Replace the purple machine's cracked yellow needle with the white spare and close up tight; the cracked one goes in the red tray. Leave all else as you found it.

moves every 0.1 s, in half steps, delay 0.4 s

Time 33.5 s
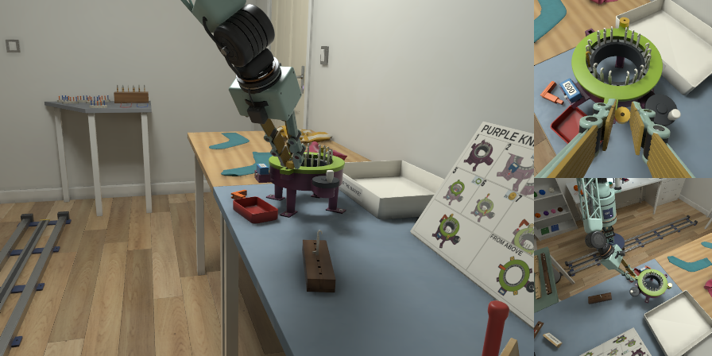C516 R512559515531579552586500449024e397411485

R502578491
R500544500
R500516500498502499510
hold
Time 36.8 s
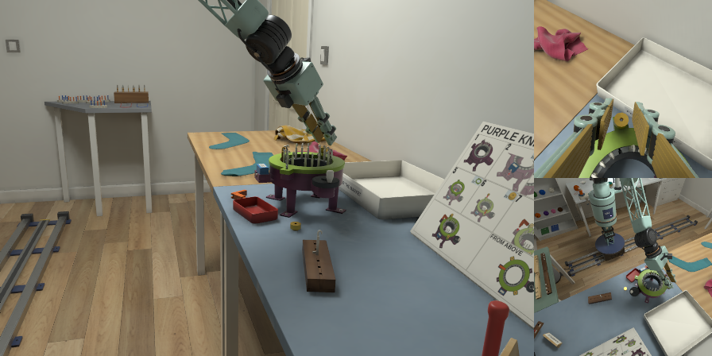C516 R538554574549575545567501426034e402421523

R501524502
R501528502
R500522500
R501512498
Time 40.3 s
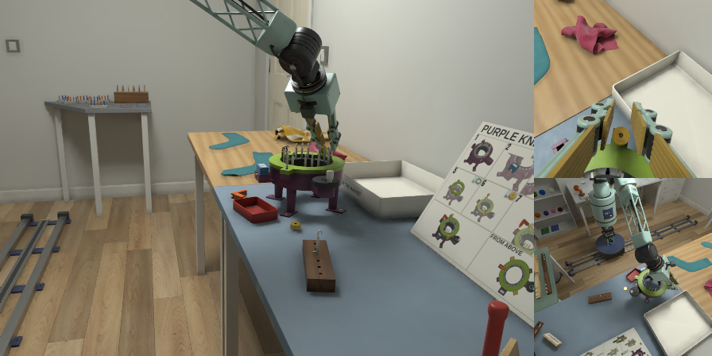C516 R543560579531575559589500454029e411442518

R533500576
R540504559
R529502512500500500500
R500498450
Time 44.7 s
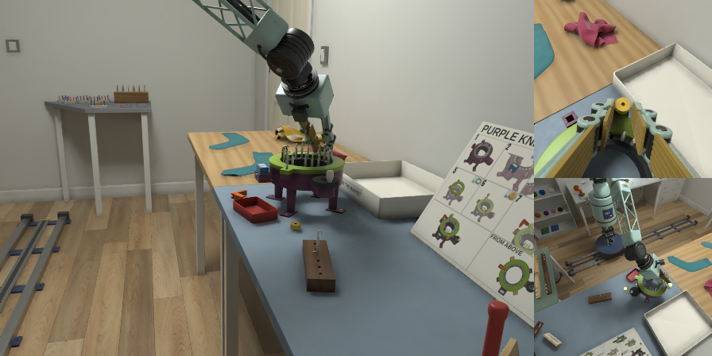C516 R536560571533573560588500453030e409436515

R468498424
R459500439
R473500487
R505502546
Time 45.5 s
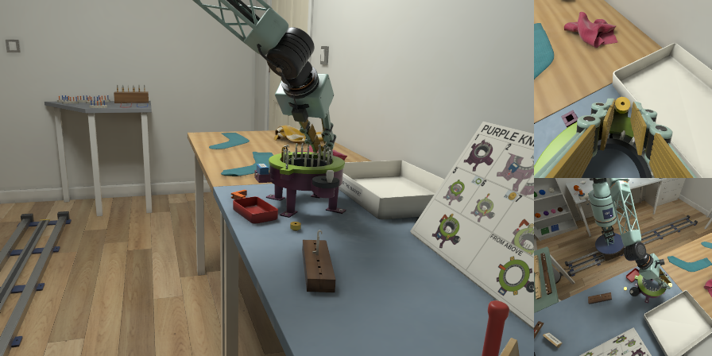C516 R536559571532573560588500453029e409435515

R472490454
R470494463
hold
hold
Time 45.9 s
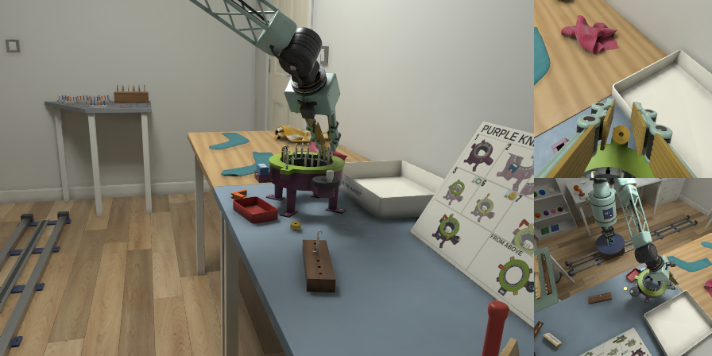C516 R542560581531575559588500453029e411443520

R501500502499498502484
R500498500500500500500
R500500500500500500500
hold
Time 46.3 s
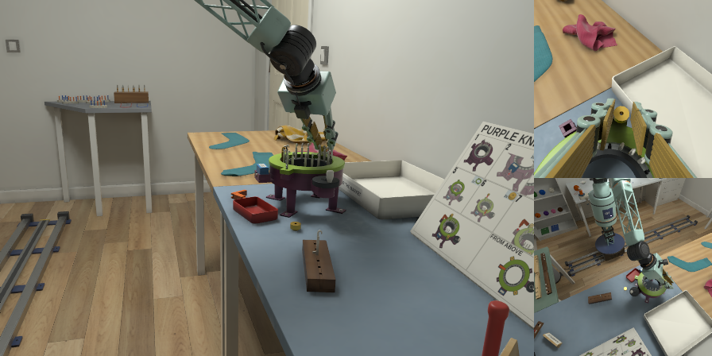C516 R538559573532574559588499453029e409436515

hold
hold
hold
hold
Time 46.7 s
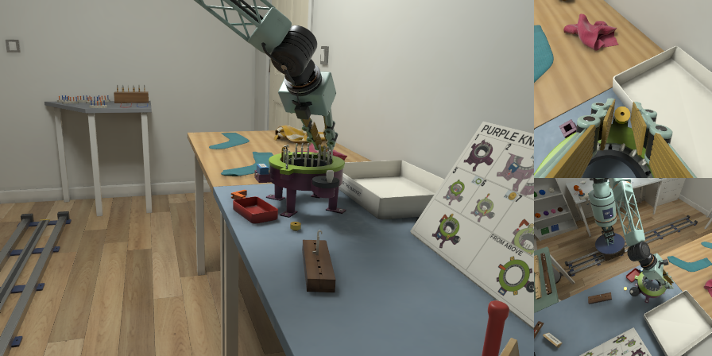C516 R538559574532574559588500453029e410437516

hold
hold
hold
hold
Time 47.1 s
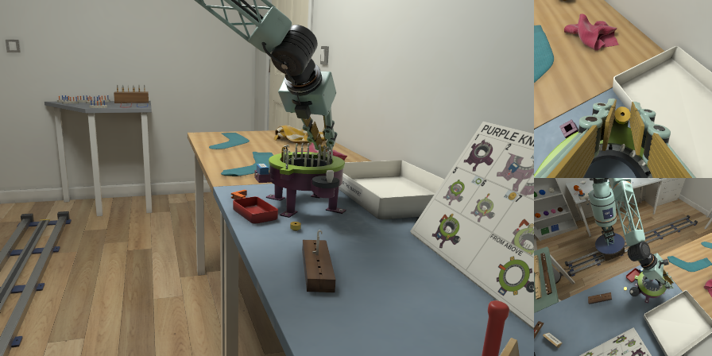C516 R538559574531574559588500453024e410437516

hold
R500496500
R502492499
R502488499
R500488500
R500488500
R500488500
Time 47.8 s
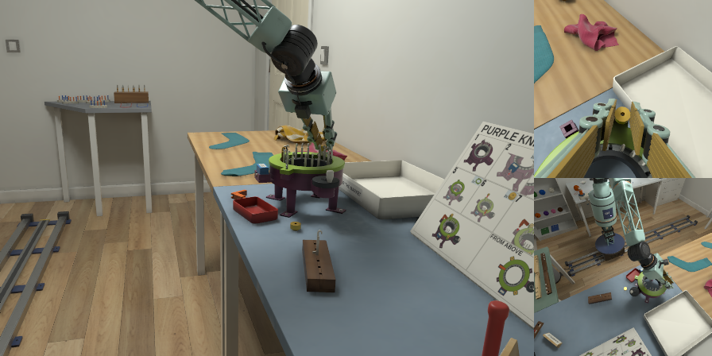C516 R538558574532574559588500453024e410437516

R500494500
hold
hold
R494490508
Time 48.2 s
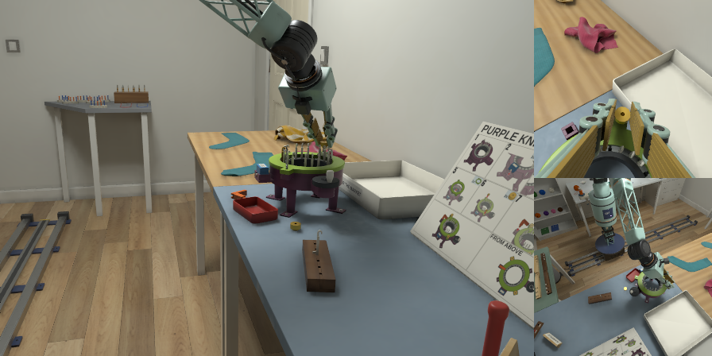C516 R538556574532574559588500453024e409435516

R485482521
R461500551
R438532581
R426558597
R426566597
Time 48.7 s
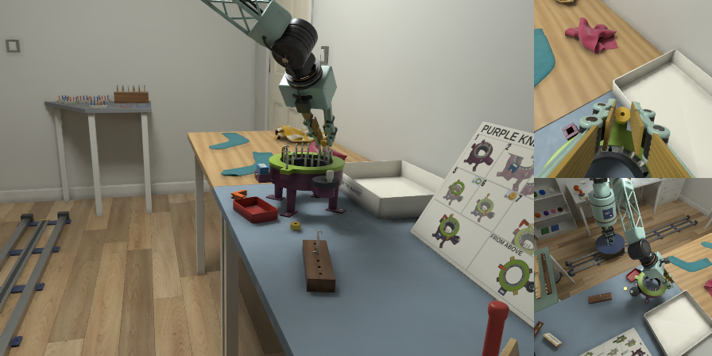C516 R538555574532574560588500453024e409434516

R429572592
R430580589
R435588584
R444594573
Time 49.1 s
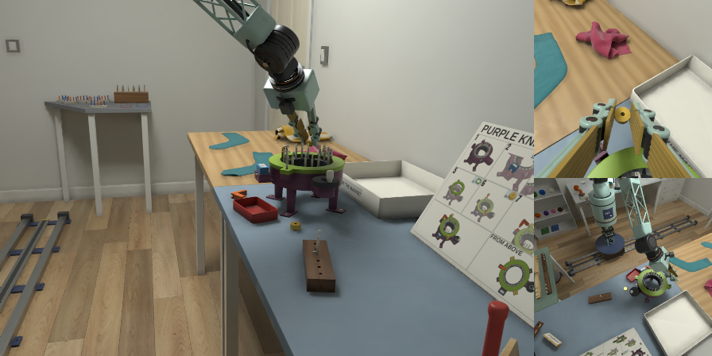C516 R525561591533574559588499453024e404427528

R463590546
R483572520
R497542503
R502516499502500499510
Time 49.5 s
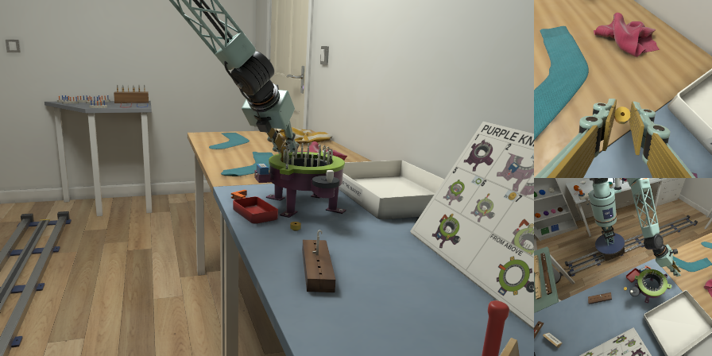C516 R511578609532574559588499453024e404433541

R499500498500500500500
hold
hold
hold
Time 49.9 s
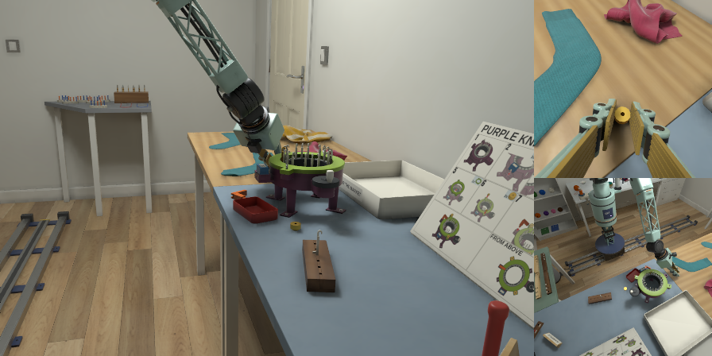C516 R508591614532574559588500453024e406440543

hold
R500468500
R498434494500500500503
R488400474498500501500
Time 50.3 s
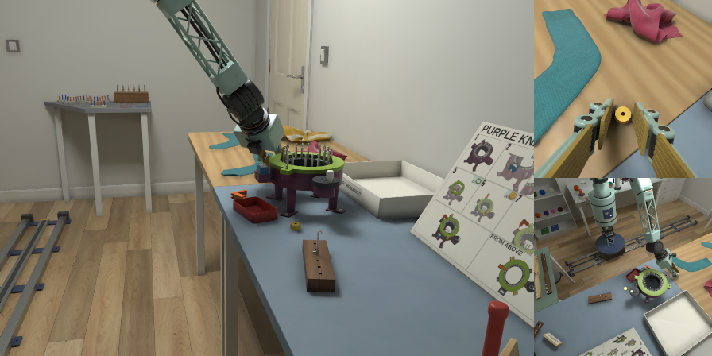C516 R508591614532574559588500453034e406440543

R479392450495500504500
R473396422495500506500
R469408401495500506500
R470430388493500506500
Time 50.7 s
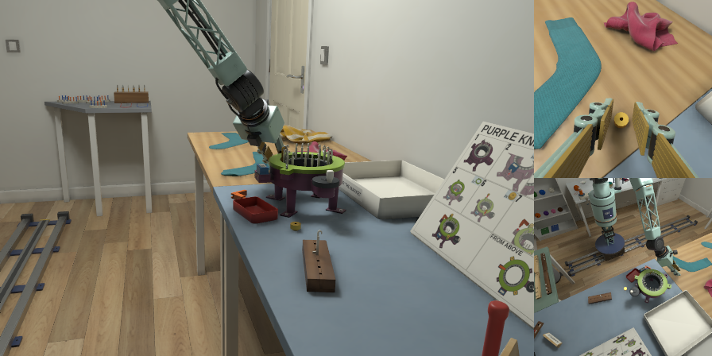C516 R507580612532574559588499453037e403430542

R474438381493500506500
R482448374492500507500
R489456368492500509500
R496464366492500509500
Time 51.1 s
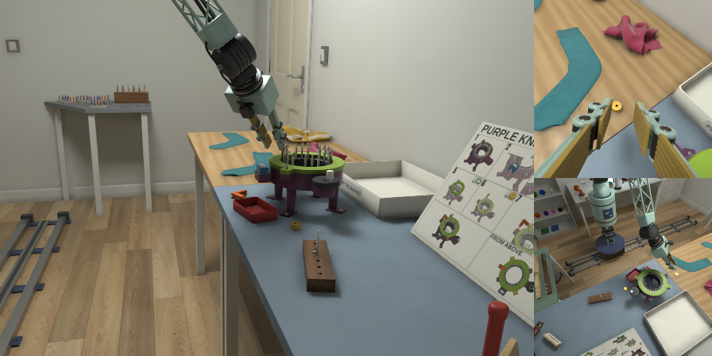C516 R501560593532576556587499451037e395410530

R504472363492502507500
R514480363492502507500
R523488364492502507500
R538504366490502507500
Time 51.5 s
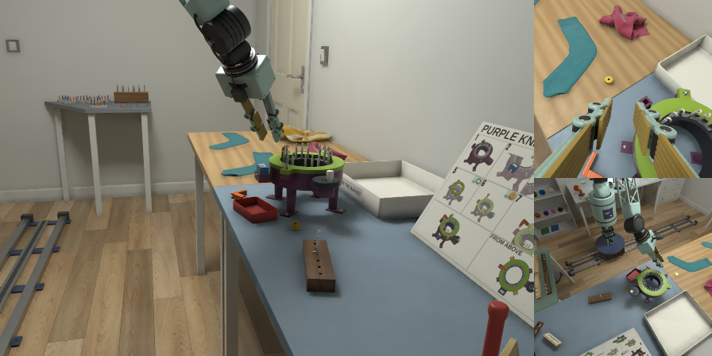C516 R499551570531579553587499450037e391401519

R544516379491502505500
R539534412493502504500
R524542447494502502500
R513536480
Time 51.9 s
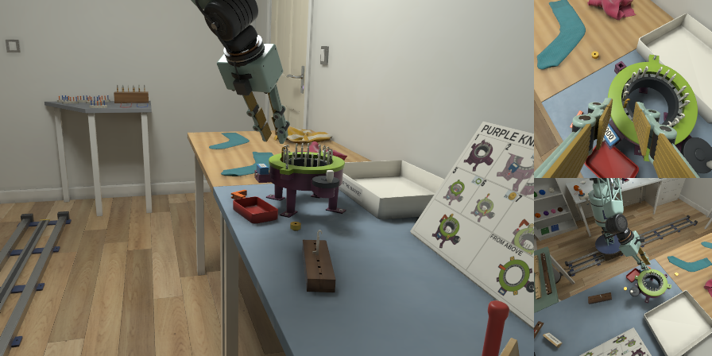C516 R503547538528583548586500449037e391399500

R505518494
R500506500
hold
hold
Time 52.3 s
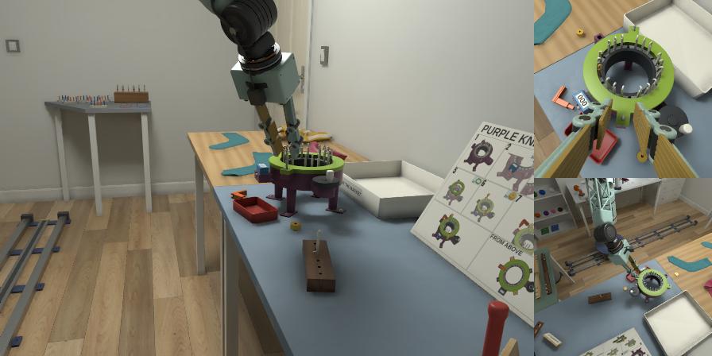C516 R509554526526585545586501449037e396407494

hold
R500514500
R500528500498500501500
R500536500
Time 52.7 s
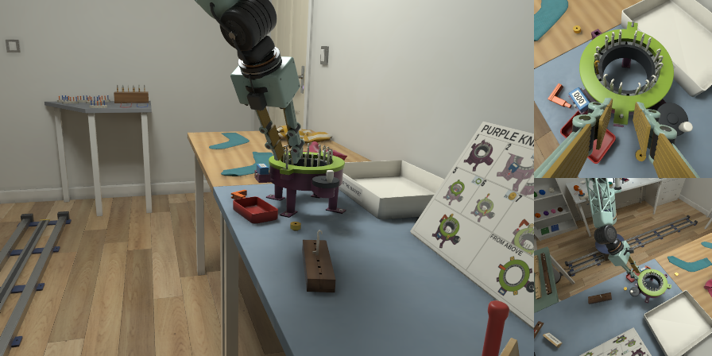C516 R509555526527585544586500448037e396407494

R500530500
R499518498
R500510500
R500502500
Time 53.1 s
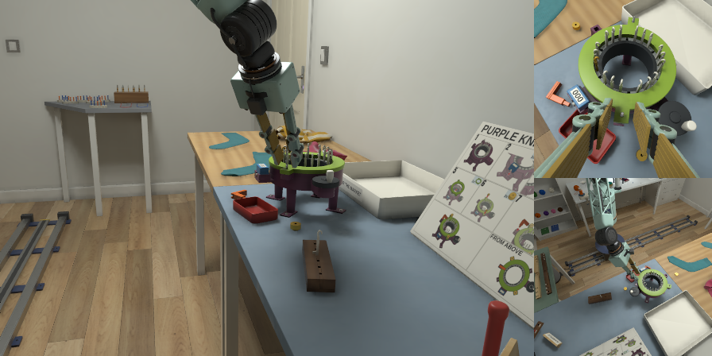C516 R509560526526586544586500449037e397410494

hold
R500500500501500502477
hold
R500502500500500500500
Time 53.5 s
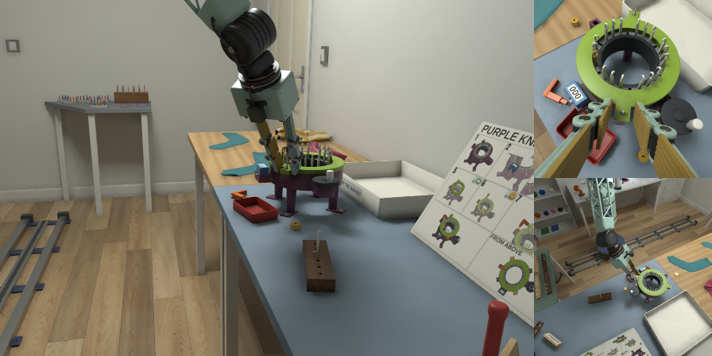C516 R509562526527586544586500448037e398411494

hold
hold
hold
R500500500
R500496500
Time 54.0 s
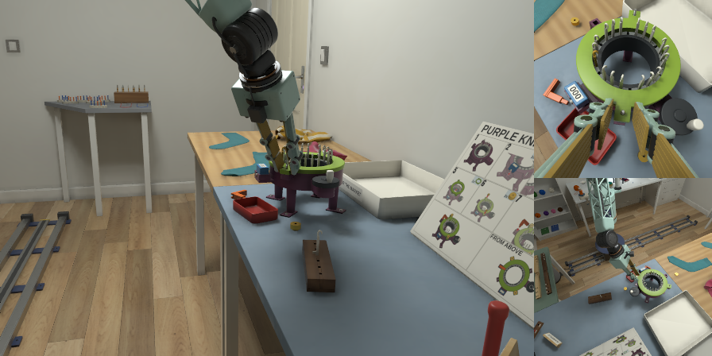C516 R509562526526586544586500449028e398412494

R501492502
R501484502
R502476499
R501470498
R500464500
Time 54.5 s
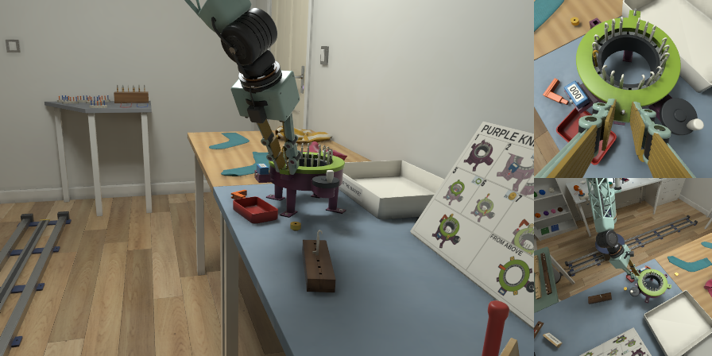C516 R509562526526586544586500448025e398411494

R500462500
R499462498
R499466498
R500470500
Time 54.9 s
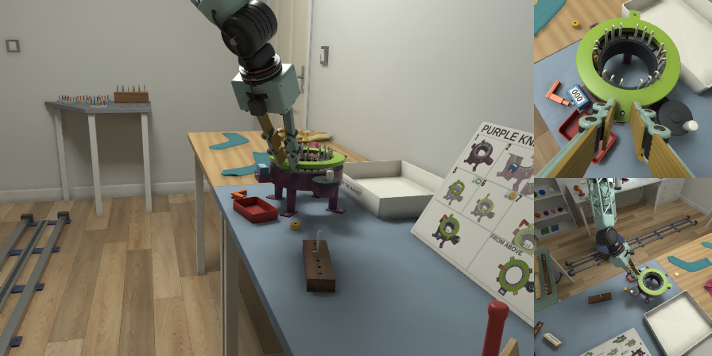C516 R509557526526586543586500448025e396408495

R500480500502500499500
hold
hold
hold
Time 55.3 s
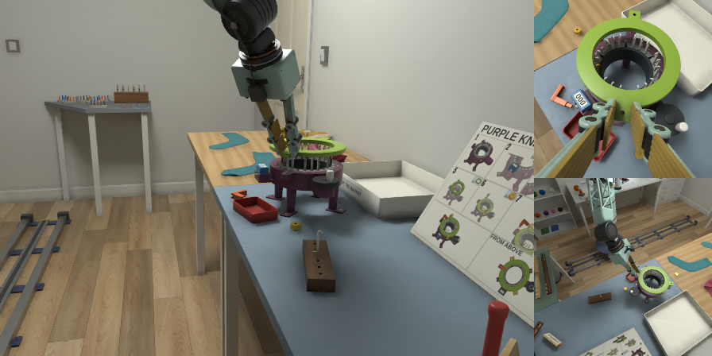C516 R509550525526586543586500448025e394404495

hold
R505486480502506499500
R510472455502512499500
R516470420502518499500
